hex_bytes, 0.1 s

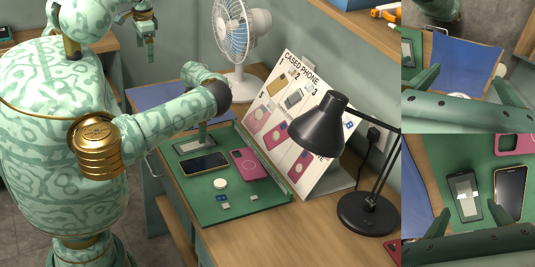R -12 974 1300, 0 100 -1, 43 -1 -90, 77. L -185 807 1532, 0 100 0, -37 0 93, 110. Base. Camera 1045, 0 60 80, 100 0 0

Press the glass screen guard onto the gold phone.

7FE7FF80A8008008004CC8008008008008008000008008007FD
